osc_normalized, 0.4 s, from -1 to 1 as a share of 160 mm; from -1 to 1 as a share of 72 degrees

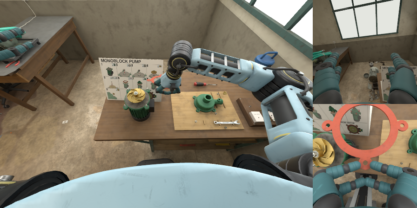R 452 -79 263, 16 11 -98, -1 -99 -12, 16, tips 19 -15 109, 19 17 109, -19 5 107, -19 -5 106. L 477 426 527, 100 4 -7, 3 -99 -14, 112, tips 19 66 131, 19 -66 131, -19 -66 131, -19 66 131. Base. Camera 122 -4 675, 53 -4 -84, -8 -100 0

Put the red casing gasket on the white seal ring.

[-0.104, 0.219, -0.011, -0.010, -0.070, 0.210, 0.99, 0.000, 0.000, 0.000, 0.000, 0.000, 0.000, 0.000, 0.000, 0.000, 0.000, 0.000, 0.000, 0.000, 0.000, 0.000, 0.000, 0.000, 0.000, -1.00, 0.000, 0.000, 0.000, 0.000, 0.000, 0.000, 0.000, 0.000, 0.000, 0.000, 0.000, 0.000, 0.000, 0.000, 0.000]
